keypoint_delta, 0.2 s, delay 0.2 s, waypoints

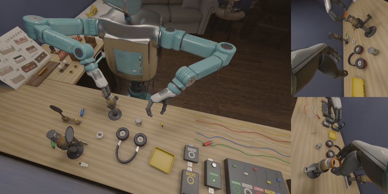R -211 578 461, -1 100 0, 55 0 -84, 37, tips 15 18 124, 21 70 125, 4 70 125. L 57 592 344, -8 92 -39, 97 16 20, 42, tips 15 -18 125, 21 -75 126, 4 -76 125. Base. Camera 823, 0 80 60, 100 0 0

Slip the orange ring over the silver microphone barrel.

R512515501508500488496500515t501508499i500496499m500497500 L499500500500500500500500500t500500500i500500500m500500500 B500500500
